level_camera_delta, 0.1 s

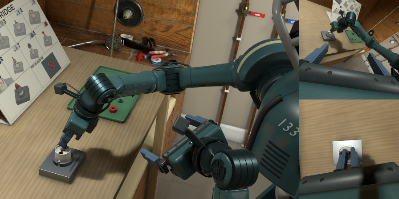R -160 783 905, -45 89 7, 14 0 99, 10. L 91 567 687, -44 39 81, 74 -35 57, 110. Base. Camera 870, 5 57 82, 100 -9 0

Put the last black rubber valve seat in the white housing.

R500505500500500500498 B500500500
